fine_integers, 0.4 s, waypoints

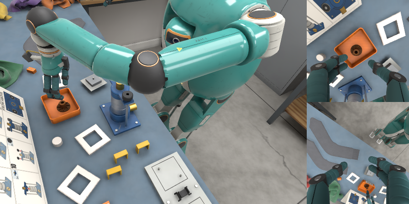R 327 -272 253, 0 0 -100, -63 77 0, 50, tips 0 -34 145, 12 33 146, -12 33 147. L 549 -9 95, 1 0 -100, -54 -84 0, 48, tips 0 33 145, 12 -32 146, -12 -32 146. Base. Camera 560 542 629, -38 -55 -75, -89 45 12
32689,-27192,25263,10544,-29563,50,4984,0,-3377,14533,1151,3296,14622,-1151,3338,14658,54853,-930,9523,-30118,8897,-135,4828,0,3328,14533,1151,-3202,14632,-1152,-3219,14620,0,0,0

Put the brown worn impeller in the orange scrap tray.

32675,-27190,25264,10542,-29563,52,4966,0,-3349,14541,1151,3307,14615,-1152,3350,14651,51320,-1073,15134,-30117,8893,-87,4989,0,3376,14530,1152,-3260,14624,-1151,-3278,14612,14,19,3
